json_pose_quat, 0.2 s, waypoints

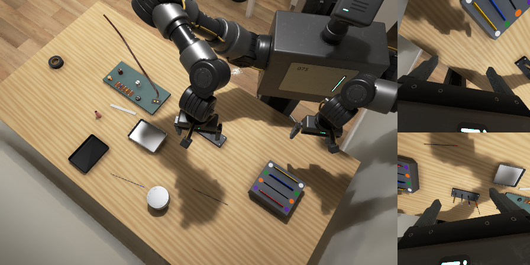R 394 -370 266, 0 0 -100, 0 -100 0, 110. L 318 9 195, 0 0 -100, 0 -100 0, 110. Base. Camera 710 -315 1068, -37 -6 -93, -16 99 0
{"right": {"position": [0.394, -0.370, 0.266], "rotation": [0.000, -1.000, 0.000, 0.001], "gripper": 0.110}, "left": {"position": [0.318, 0.009, 0.195], "rotation": [0.000, -1.000, 0.000, 0.001], "gripper": 0.110}, "base": [0.000, 0.000, 0.000]}

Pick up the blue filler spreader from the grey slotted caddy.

{"right": {"position": [0.393, -0.370, 0.266], "rotation": [0.000, -1.000, 0.000, 0.000]}, "left": {"position": [0.317, 0.009, 0.195], "rotation": [0.000, -1.000, 0.000, 0.000]}, "base": [0.021, 0.001, 0.073]}
